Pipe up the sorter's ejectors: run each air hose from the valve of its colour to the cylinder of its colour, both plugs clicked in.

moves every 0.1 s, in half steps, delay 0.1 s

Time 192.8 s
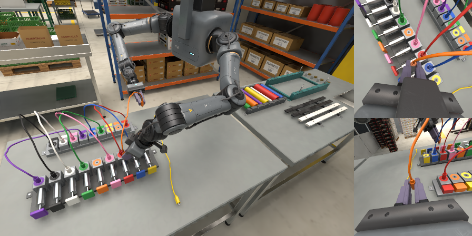C541 R458644442546534418413500451014e399584560 L457645355444582511519500598014e556593388

hold
hold
hold
hold
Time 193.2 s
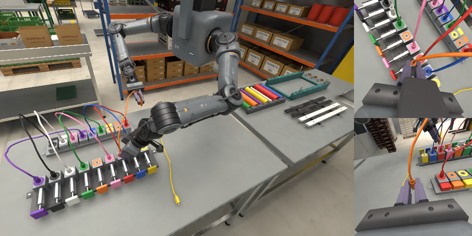C541 R457644444544534417412500453014e400584563 L453645356444582512521500598014e553593388

hold
hold
R483500483 L488498496
R461500464 L474498493
R435498441 L455494489
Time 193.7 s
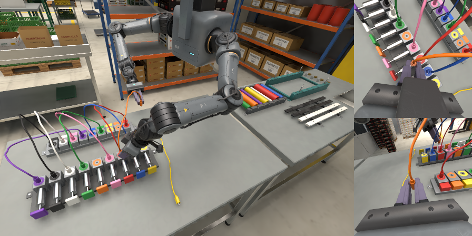C541 R455644442544534417412500453014e400584562 L453645356444582512521499598014e551592388

R418498424 L446494486
R411500418 L441494486
R416502418e508500437 L441492486
R438510427e513504431 L443496490
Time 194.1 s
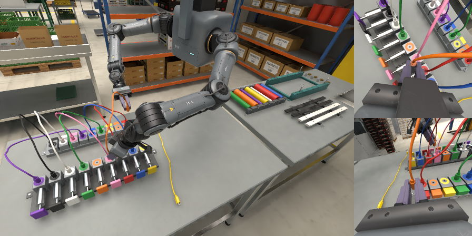C541 R439644427545534417412500453014e400584552 L441644353444582513521499598014e537588389

R465516436 L445502497
R492518450 L453508505
R510514464 L464512507
R511508483 L480508503
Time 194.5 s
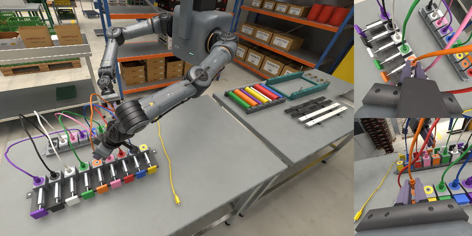C541 R430647412545534417412500453014e404586538 L429644353444582513521499598014e518579396

R505504496 L493500498498500501500
hold
hold
hold
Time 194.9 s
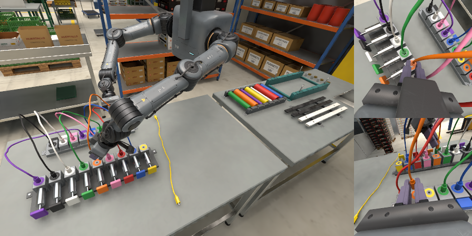C541 R431648410544534417412500453014e405587536 L426645353444582512521500598014e512576400

hold
hold
hold
Le508504493
L499500498e522506485
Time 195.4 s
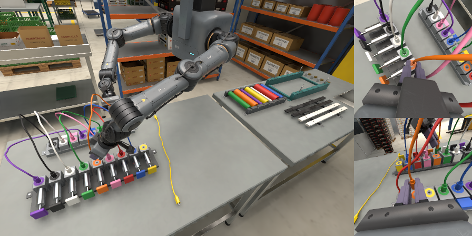C541 R431648410544534417412500453014e405587536 L427645353444582512521500598014e512576400

Le527502481
Le525498482
Le522494485
Le520492486
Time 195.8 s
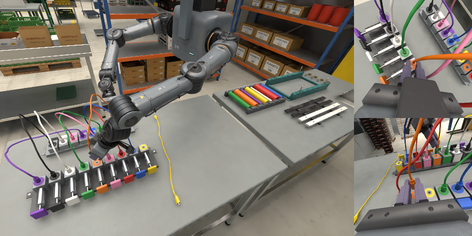C541 R431648410544534417412500453014e405587536 L426645353444582512521500598014e517577397

Le520488486
Le517486489
L500500500e515482490
Le512484491
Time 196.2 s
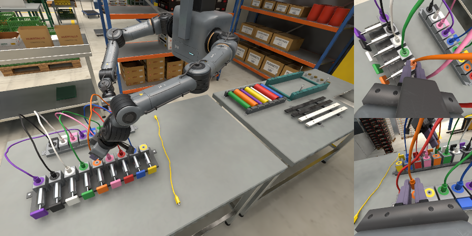C541 R431648410544534417412500453014e405587536 L427645353444582512521500598014e521574394

hold
hold
hold
hold
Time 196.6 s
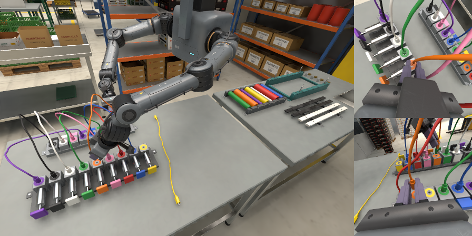C541 R431648410544534417412500453014e405587536 L426645353444582512521500598014e523572393

R497514499 L503516501
R497530499 L501530502499500498500
R501530502 L500528500
R503520501 L500518500500500500500
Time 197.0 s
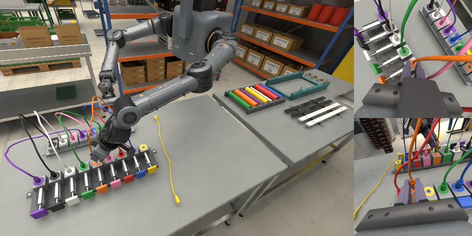C541 R431651410544534417412500453014e406589535 L427648353444582512521500598014e522574393

R499514498 L499514498
R502512499 L500512500
R501512504503500501500 L501514504501500497500
R501514504 L504516505
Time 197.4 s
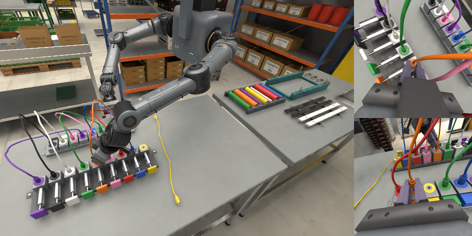C541 R431655410544534417412500453014e407591534 L427652353444582512521500598014e521576394

R501512504 L504514505
hold
hold
R502516506504500500500 L507518508500500496500
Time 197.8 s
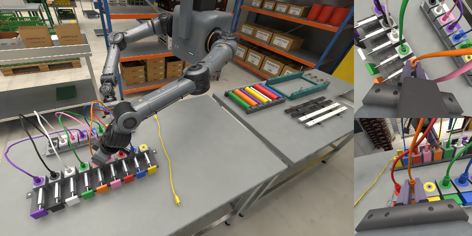C541 R431656410544534417412500453014e407592534 L427653353444582512521500598014e521576394

R504522509506502500500 L510524509
R504530511509502501500 L511532513502500493500
R506538515 L514540514
R506540517510500503500 L515544516501500491500
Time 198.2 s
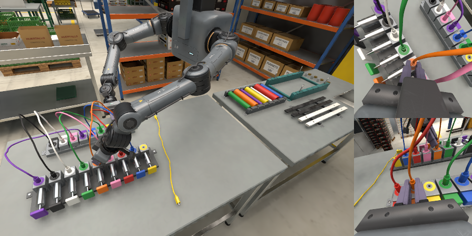C541 R431656410544535417411501453014e407592534 L427653353444582512521500598014e521577394

R506544517 L517544517
R506540517 L517542517503500490500
hold
hold
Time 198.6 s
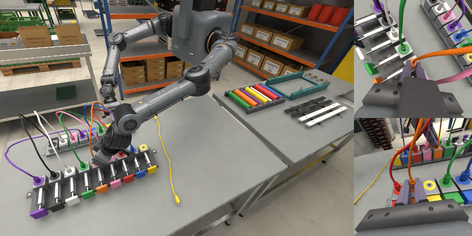C541 R431658410544535417412500453014e407593534 L427654353444582512521500598014e522578394

hold
hold
R504518509507500502500 L508522510500500494500
R500502500500500500500 L501504502497500499500
R499496498 L497496499498500501500
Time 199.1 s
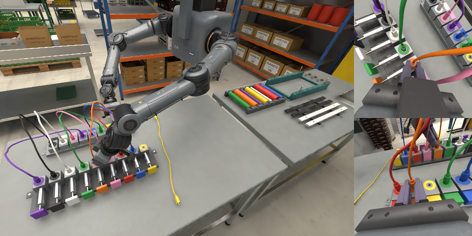C541 R431658410544534417412500453014e407593534 L427654353444582513521499598014e521578394

R499492496498500501500 L497494497
R497492497498500501500 L495492498
hold
hold
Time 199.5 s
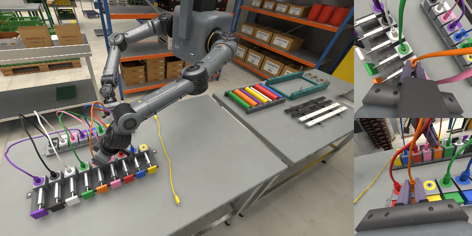C541 R431658410544534417412500453014e407593534 L427654353445582512521500598014e519577396

R497498499500500500500 L499498498500500500500
hold
hold
hold
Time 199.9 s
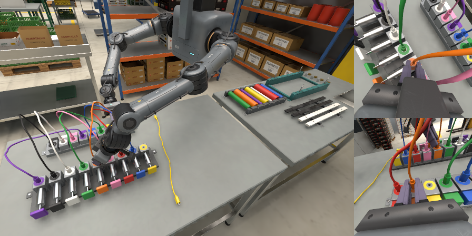C541 R431658410544535417412500453014e407593534 L427654353445582512521500598014e519577396

R497498499498500501510 L497498499500500500510
hold
hold
hold
R501506502
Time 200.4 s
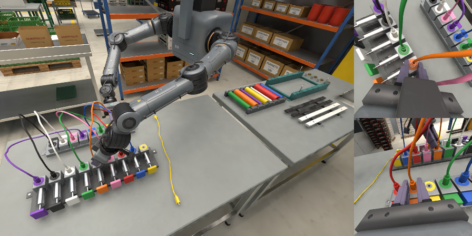C541 R431657410544534417412499453023e407593534 L426654353445582512521500598023e519577396

hold
R500500504 L506500498501500502500
R493492511499500498500 L515494494
R487484522 L527486492
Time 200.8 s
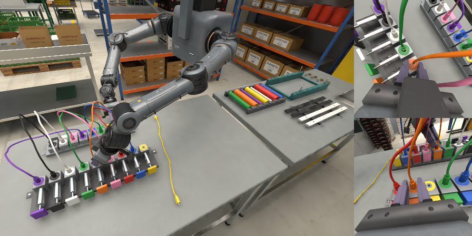C541 R431657410544534417412499453024e407593534 L426654353444582512521500598024e520577395

R481474535 L540474491498500501500
R486472542502498499500 L538472492
R505478543509496496500 L521484494
R530484551522492492500
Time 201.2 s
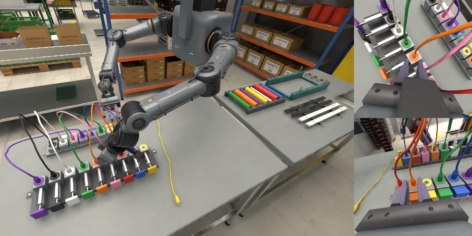C541 R428652417545534417412500453024e404589541 L434649351444582511521501598024e531575389

R550488577540486487500
R565492599551484487504 L500500500500500500504
R571496610556486490500
R572500612560488494500
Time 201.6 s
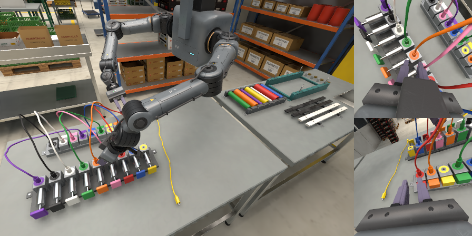C541 R438649433554550433417521448024e400577549 L434648351444582512521501598024e531574389

R567500609560492501500e497428499
R560500601556494507500
R546502583546496508500 L500500500
R531502554532498505500
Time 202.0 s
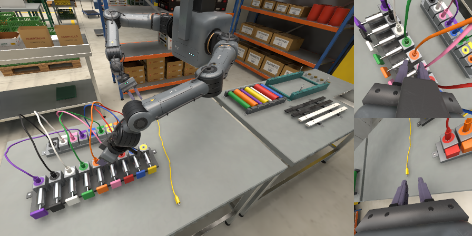C541 R453649457557573463420542458028e399563550 L434649351444582512521501598028e532575389

R516502526516500503500
hold
hold
hold
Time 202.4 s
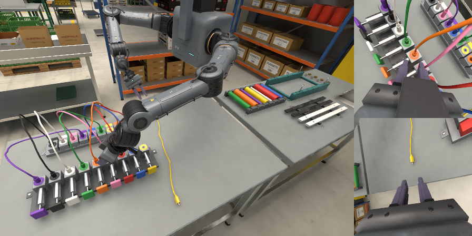C541 R457649465555579474418545464028e399559549 L434648351444582512521501598028e532575389

B500500503
B500500513
B500500528
B500500543
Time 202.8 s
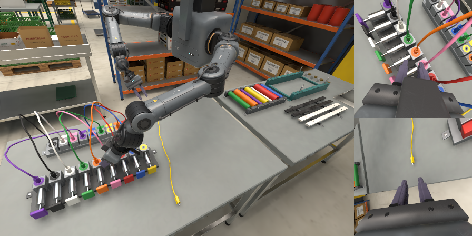C541 R458649463556579476420545461028e399559546 L439649348443582510518501598028e534575389

B500500555
B500500563
B500500566
B500500564
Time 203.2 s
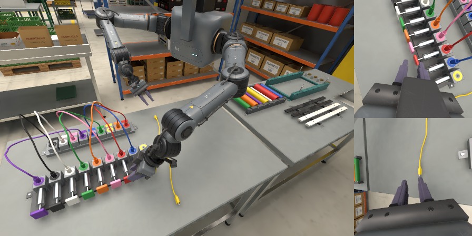C541 R470649451560579486428545448028e397559525 L471648335442582500501501600028e555575391

B500500558
R498500501 B500500548
B500500534
B500500518
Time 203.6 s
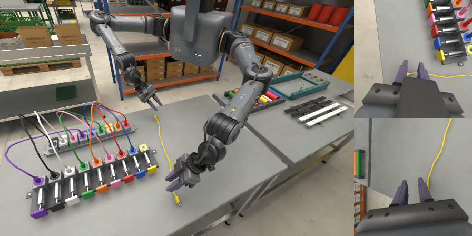C541 R483649441561579496437545436028e398559501 L503648327443582490484501599028e578575398

hold
hold
hold
hold
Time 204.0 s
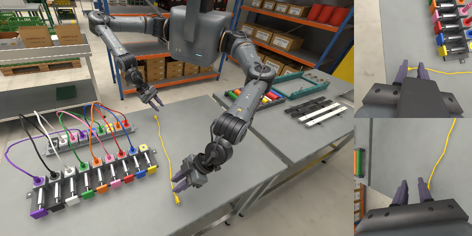C541 R484649441561579497438545435028e399559496 L506649327443582489482500598028e582575399

hold
R498502501506500504500 L502502499494506489500
R496502501511500511500 L504504500485514476500
R496504501515502518500 L504504499476522464500
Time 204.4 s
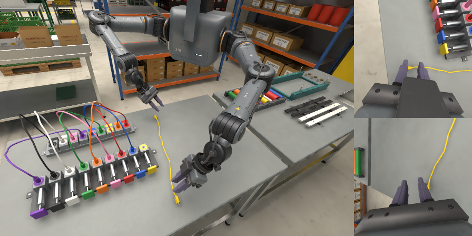C541 R484649441559581500437546437028e399559496 L507649327448585488486505599028e581574399

R494508502521504522500 L507508497470528454500
R493510503523504526500 L510510498468532448500
R493510505521504528500 L510512498469534447500
R495508504519504529500 L509510496470534449500
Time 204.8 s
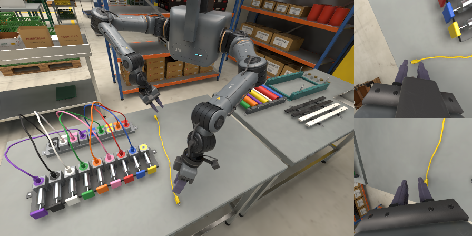C541 R482651442544589511428543445028e407554487 L509651327476594476514528595028e572568399

R493510503517506528500 L507508497472536449500
R493510503515506529500 L507504497471536447500
R493508503516506530500 L507504495471536447500
R494506500514508531500 L507504495474538448500e453512511
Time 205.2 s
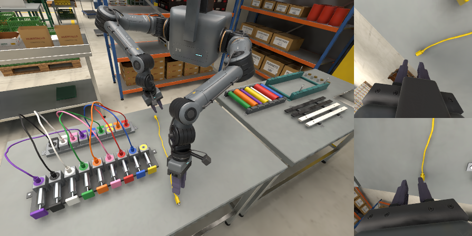C541 R481653442527594521419534453028e417550477 L510652326502592460547534581028e560564402

R494508500509508531500 L507504495474538448500
R493512503508508531500 L505510496474536448500
R493516503508508533500 L501514497476534447500e464538513
R494520500507508529500 L501518497477532451500e480552510
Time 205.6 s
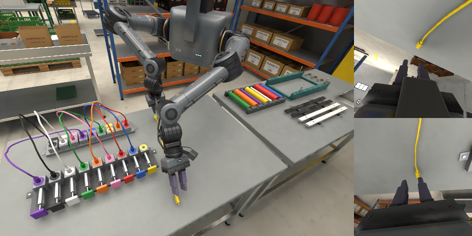C541 R479655443503596529409514462028e430548468 L512654324523574437583519553028e550567405

R496524500505506524500e552508474 L504524494480526458500e482548509
R496530501504504516500e540514481 L501530497486518473500e487544511
R496532501501502508500 L498530501492508486500e495540508
R500522500 L498520501e498524505
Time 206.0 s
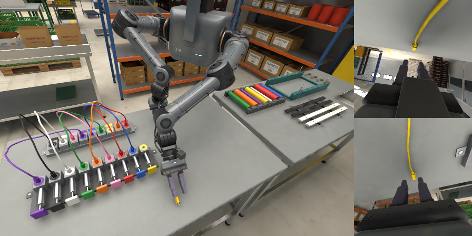C541 R478661443489594532406501466028e442550462 L512660324529558424593501537028e546577407

Le498504501
R499500498 L499500498
hold
hold
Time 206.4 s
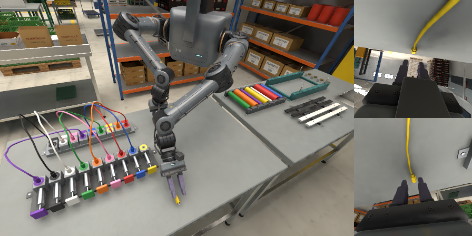C541 R478663443489594532406500466028e443553462 L512661324530557424593500536028e545581408

hold
R494514513501496502500 L497514499
R490526523501492502500 L494526500e486516514
R494528519 L495530504500502500500e488518513
R498528505 L498526501
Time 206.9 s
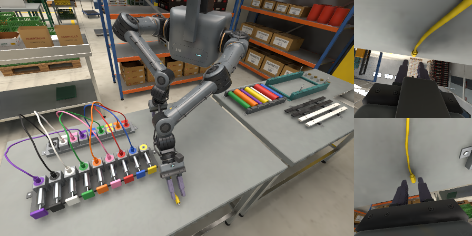C541 R477665444487594532407500464028e442553462 L512663324530557424593500536028e544583409

R500524500 L502524499
R500516500 L501516497
R500512500 L500514500
R500510500 L498510501
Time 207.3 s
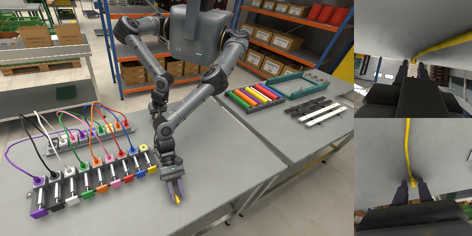C541 R477671446487594532407500463028e443557461 L511669324529557423593500536028e542586411

R500506500
hold
R500504500500500500472 L500504500501500502472
hold
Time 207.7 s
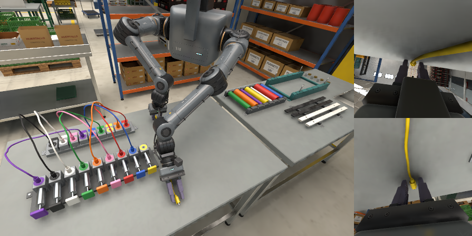C541 R477672446487594532407500463028e443557461 L511670324529557423593500536028e542587411

hold
hold
hold
R497504499 L497504499
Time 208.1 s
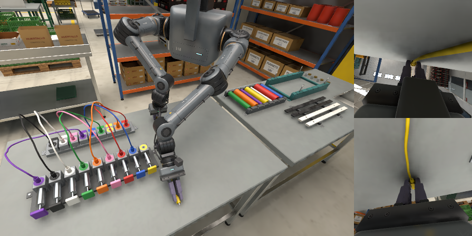C541 R477672446487594532407500462015e443557461 L511670324529557423593500536014e542587411

hold
hold
R497474499 L497484499
R497442499499500498500 L498462501503500503500
R491408493496500484500 L497436503510494509500
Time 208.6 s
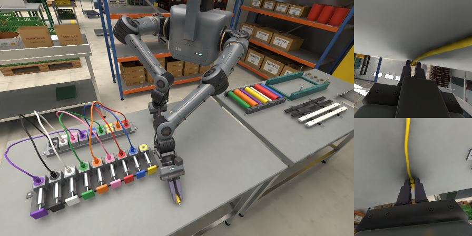C541 R477668446487594532407500462014e443556461 L511668324529558423594501535014e543586411

R484388487492498469500 L496424512519490521500
R471394481486498452500 L488430524532486533500
R465414475477500440500 L485442534541482540500
R459432471468500437500e364500628 L478454543544478543500
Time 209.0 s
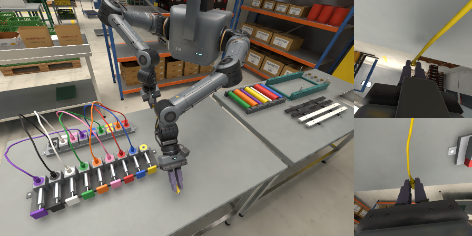C541 R472645442514596523411522460014e424542474 L509653328522575438589511544014e552572404

R455444466459502443500 L473462547547478544500
R450456463451506450500 L468470551549478546500
R447466460445510457500 L463478555549480544500
R441476458440514465500 L458486559549480544500e514494497
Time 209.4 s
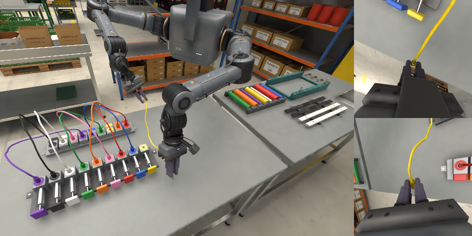C541 R463634436549587496423541452014e398546503 L504645337503594465577520561014e560566402

R437482458437516475500e456558617 L454492560550482541500e510490498
R430490456434520484500 L452496559549484539500e506502498
R424498458433524493500 L449498564550486537500e498522501
R414500453435528503500 L444496568549488535500e496520501
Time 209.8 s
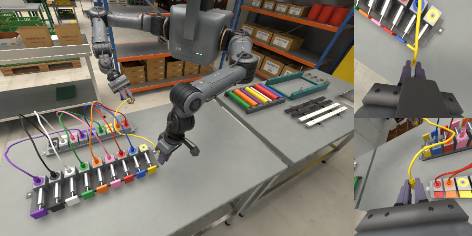C541 R447630425561559447423528443014e387559529 L493643351472596504560514579014e562566401

R404512451441528509500 L442502573546492532500e503526501
R396532452457522510500 L445500574533496524500
R402554456475514507500 L451502570520498514500
R440568461489508504500 L461504551
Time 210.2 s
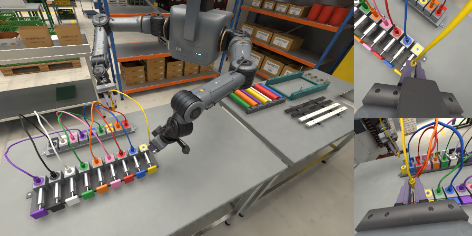C541 R425635415546537419413502451014e386570538 L480643368453583528554502584014e564571401

R480572465 L469508531503500503500
R508554465 L470512522
R520528467500500500500 L471512519
R511510479 L481508512
